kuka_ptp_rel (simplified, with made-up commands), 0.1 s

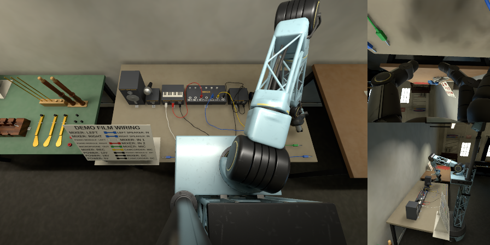R joints 18 75 -31 117 14 -29 -35, 389 -542 102, 2 -65 -76, 100 1 2, 45, tips 0 -35 176, 30 132 149, 0 33 178, -30 123 159. Torso joints 780. Base. Head 0 69. Camera -4 204 1105, 36 0 -93, 0 -100 0

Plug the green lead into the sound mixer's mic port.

SET_index({index_x 0.0, index_y -4.2, index_z 4.6})
SET_base({forward -25.6, left 0.0, turn_left -0.07})
